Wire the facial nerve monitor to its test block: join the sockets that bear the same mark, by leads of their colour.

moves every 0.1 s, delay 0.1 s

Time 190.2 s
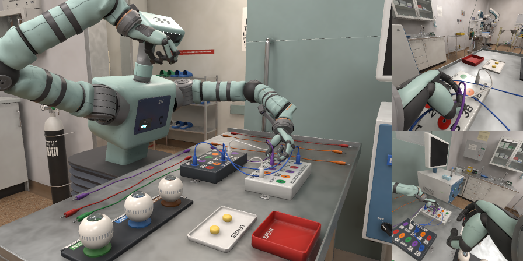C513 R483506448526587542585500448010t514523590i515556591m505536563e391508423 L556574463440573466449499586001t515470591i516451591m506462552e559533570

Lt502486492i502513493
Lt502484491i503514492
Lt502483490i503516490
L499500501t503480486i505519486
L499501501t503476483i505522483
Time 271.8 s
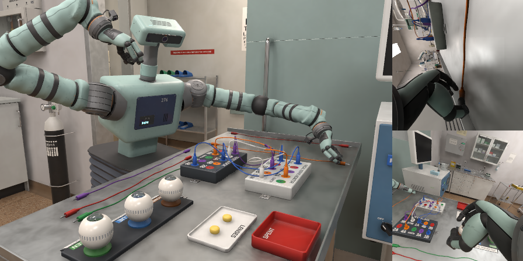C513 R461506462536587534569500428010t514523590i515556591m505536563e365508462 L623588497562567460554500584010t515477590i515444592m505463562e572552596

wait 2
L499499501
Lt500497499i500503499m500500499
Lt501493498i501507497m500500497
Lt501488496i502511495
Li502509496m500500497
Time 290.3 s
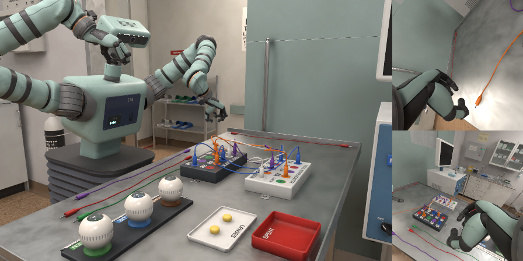C513 R449506468526587542585500448010t514523590i515556591m505536563e357508443 L520566554487594532407500463011t514478591i514444592m505463562e511487595

L504527515507492503500
L503521510505495502500
L501514507503497502500
L500507504
hold
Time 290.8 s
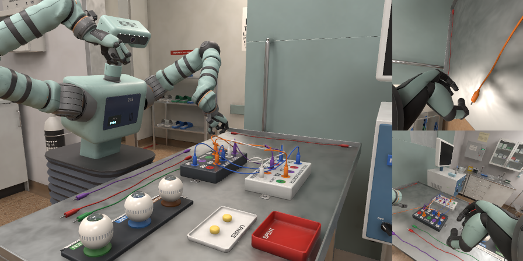C513 R449506468526587542585500448010t514523590i515556591m505536563e357508443 L521578560479589540412500453011t514478591i514444592m505463562e514493591

hold
hold
L499502501502500501500
L499506502505500503500
L498512502508500504500
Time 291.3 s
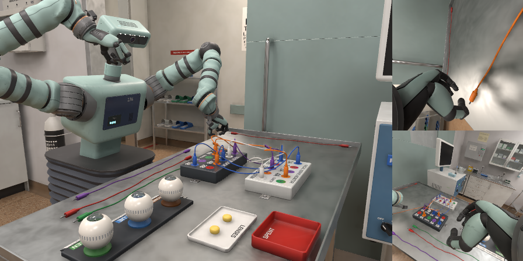C513 R449506468526587542585500448010t514523590i515556591m505536563e357508443 L521579560477587543412500453011t514478591i514444592m505463562e515494589

L498516502509500505500
L498517502508500504500e506520484
L498516503506501503500e505518487
L499512503e503513491
L499507502501500501500e503508497
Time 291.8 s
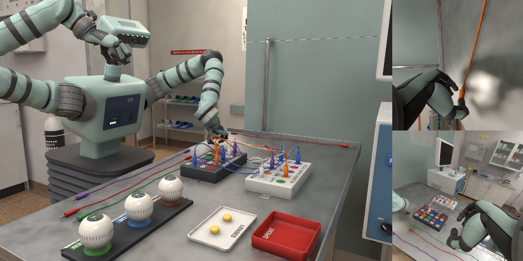C513 R449506468526587542585500448010t514523590i515556591m505536563e357508443 L520589561472579554412500453011t514478591i514444592m505463562e516502581

L499503501
hold
hold
Lt500498500i500502500
Lt501495498i501506498m500500499
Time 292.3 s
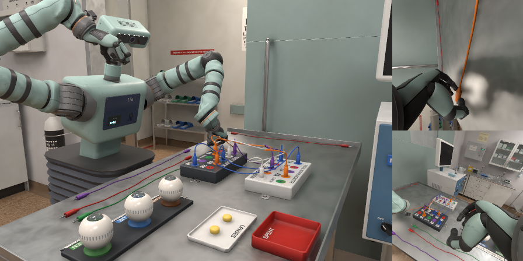C513 R449506468526587542585500448010t514523590i515556591m505536563e357508443 L520589561471579555412500453011t514477590i514444592m505463562e517503581

Lt501489496i502512495m500500497
Lt502485493i503515492
Lt502487494i502512494m500500497
Lm500500497
Lt502490495i502510495
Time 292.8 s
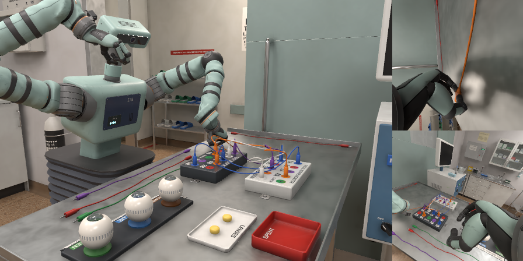C513 R449506468526587542585500448010t514523590i515556591m505536563e357508443 L520589561471579555412500453001t515470589i515450590m505463557e517503581

Lt501489494i502512494m500500497
Lt502487492i503513492
Lm500500498
Lt502484491i500516491m500500498
Lt502487494i502512494
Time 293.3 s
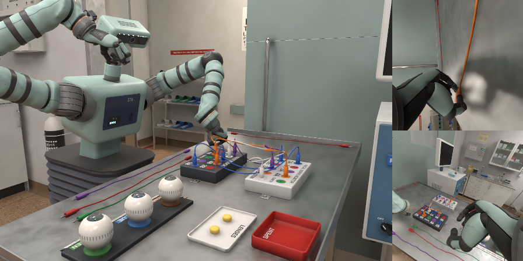C513 R449506468526587542585500448010t514523590i515556591m505536563e357508443 L520589561471579555412500453001t514471589i515450590m505463554e517503581

Lt502487493m500499498
L500496501498501499500t503484491i502515491
L501489499496502498500
L502478495493504497500
L502470490490506495500t503489494i502512493
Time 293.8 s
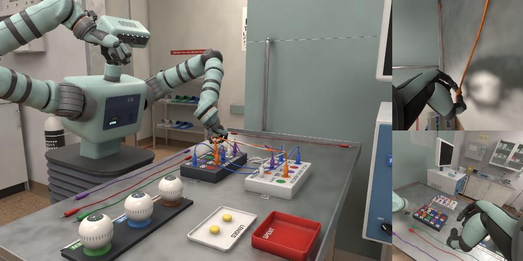C513 R450507468526587543585500448010t514523590i515556591m505536563e357508443 L521584560476583550410500456001t515470590i515450591m505462552e516498584

L504467485487507494500t501491496i502509495
L506467479486508494500
L509469474486508495500t500489494i502511494e498493512
L511472470485508495500t501487493i502512493e501498511
L512474468485508495500t502486492i503514492e502500509
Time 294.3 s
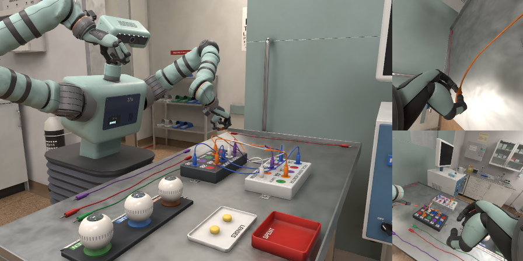C513 R449506468526587542585500448010t514523590i515556591m505536563e357508443 L526566544492596526404500471001t515470590i516451591m505462552e513491593

L511475468485508495500t502484491i503516490
L511477466484508496500t502482489i503517488
L512479465484508496500
L513482464484509497500
L514484463484509497500
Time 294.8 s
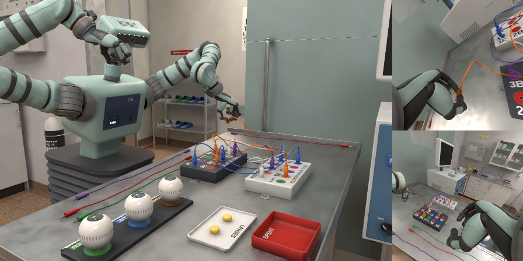C513 R449506468526587542585500448010t514523590i515556591m505536563e357508443 L532556525500600501401500485001t515470590i516451591m505462552e515493594

L515487462483508498500
L515490460483508499500
L515492459483509499500
L515494458483509499500
L516496457483508499500
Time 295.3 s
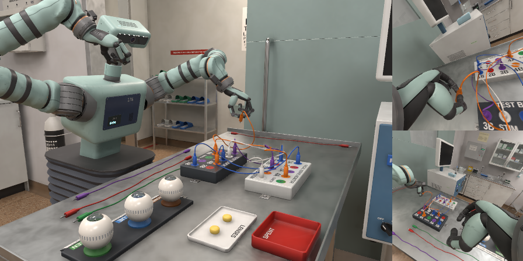C513 R449506468526587542585500447010t514523590i515556591m505536563e357508443 L542550498499595468400500502001t515470590i516451591m505462552e519502589

L516498457483508500500
L516500456483509501500
L517502456483509501500
L517505456483508501500
L516509458483508502500
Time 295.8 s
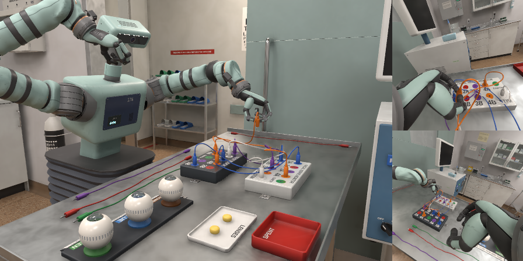C513 R449506468526587542585500447010t514523590i515556591m505536563e357508443 L551551473489581443402500518001t515470590i516451591m505462552e520516578

L515515461483508503500
L514521463483509503500
L512526470484508503500
L508530480487505503500
L504528489491503502500
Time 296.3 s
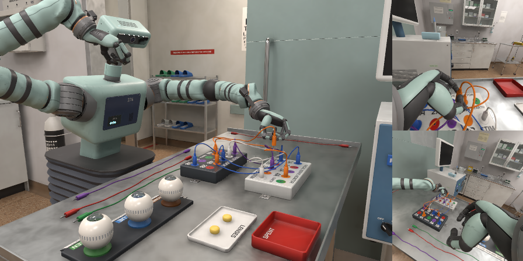C513 R449506468526587542585500447010t514523590i515556591m505536563e357508443 L557562456476564427405500531001t515470590i516451591m505462552e516535565

L501521496494502501500
L499513500496501501500t502484490i503516489
L498505502t501487493i502512493
Lt501491496i501509496
hold
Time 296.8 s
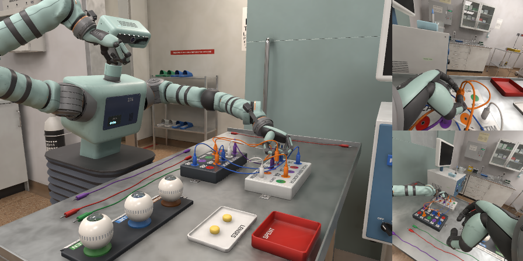C513 R449506468526587542585500448010t514523590i515556591m505536563e357508443 L557568455474560424405500533001t514470590i516451592m505462552e515541563

hold
Li502509495
hold
L497498503
L497497503
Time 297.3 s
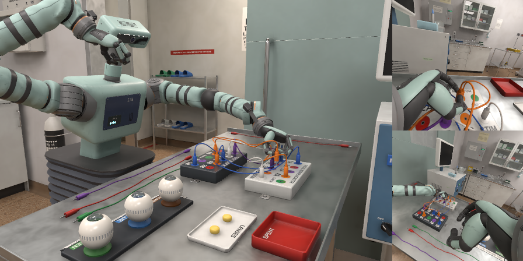C513 R449506468526587542585500448010t514523590i515556591m505536563e357508443 L557568455474560424405500532001t514470591i516451592m505462552e515540564

hold
hold
hold
L495500502500500499500
L491501501501500499500
L487503500501500498500e500496499
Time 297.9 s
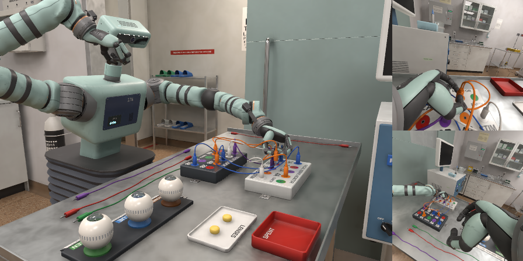C513 R449506468526587542585500448010t514523590i515556591m505536563e357508443 L555569455474560424405501533001t514470591i516451592m505462552e516540564

L485504499501500498500e500497499
L488505500501500498500
L492506500501501499500
L495506501
L497505502500500500500
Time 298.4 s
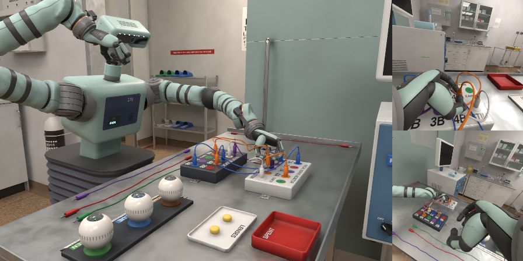C513 R449506468526587542585500448010t514523590i515556591m505536563e357508443 L551572453476562426406503533001t514470591i516451592m505462552e516540565

L499504502
L499503502
L499502502
L499500502t501490495i501510495
Lt502488493i502512493
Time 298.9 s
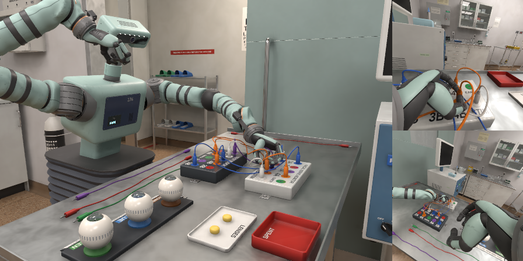C513 R449506468526587542585500448010t514523590i515556591m505536563e357508443 L550574453476562426406503533001t515470591i516451592m505462552e516541564

Lt502486492i503513492
Lt502482489i504517488
L498500501t503476484i505522483
L498501500t504475482i506523481
L498501500
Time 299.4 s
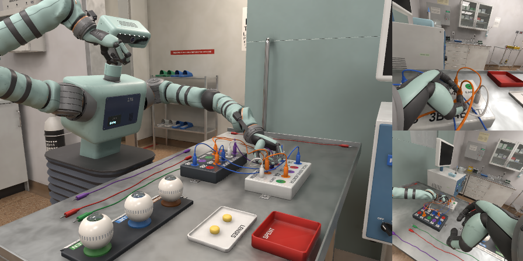C513 R449506468526587542585500448010t514523590i515556591m505536563e357508443 L550575453476562426406503533001t515470591i515451592m505462552e515541564

hold
Lt504475481
hold
L498499501
L498500501
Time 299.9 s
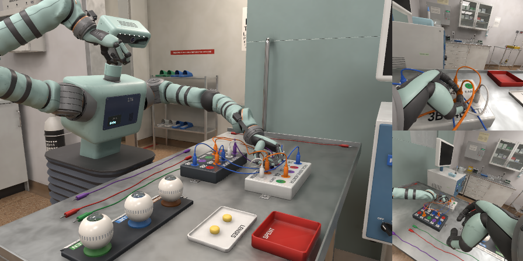C513 R449506468526587542585500448010t514523590i515556591m505536563e357508443 L550575453476562426406503533001t515470591i515451592m505462552e515542564

L498502501
L498504501
L498505501
L498506500
L498507500
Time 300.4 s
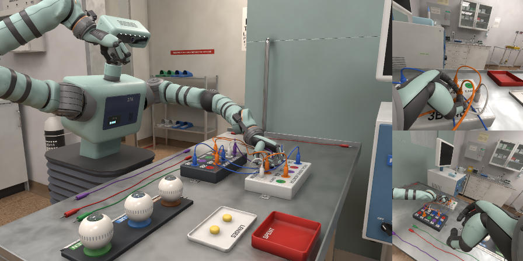C513 R449506468526587542585500448010t514523590i515556591m505536563e357508443 L550576453476562425406503533001t516470591i515451592m505462552e515542563

L498508500
L498508500
hold
hold
hold
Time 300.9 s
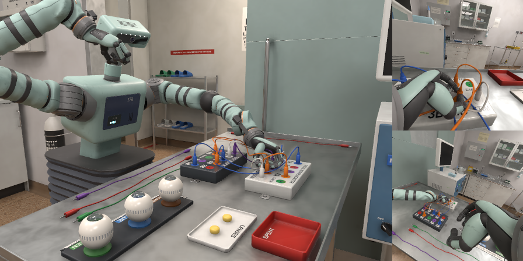C513 R449506468526587542585500448010t514523590i515556591m505536563e357508443 L551577453476562425406503533001t516470591i515451592m505462552e515543563

L498503500t502477483i505522483m500500501
L498501500t500487492i502513492m500501504
Lt499500499i500500499m500501507
L497500500t498506500i499495500m500499507
L498496504t498506500i498494500m500500505
L501490509t498506500i498494500m500500504
